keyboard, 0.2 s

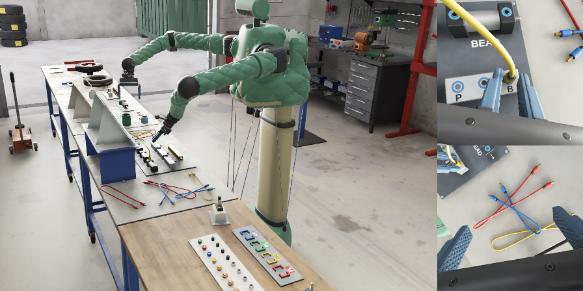R -542 774 2631, 4 95 -32, -99 1 -11, 110. L -371 988 2468, -63 77 -6, -10 0 100, 21. Base. Camera 1866, 1 38 92, 100 -2 0

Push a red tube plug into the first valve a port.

L> d8 r12 w1
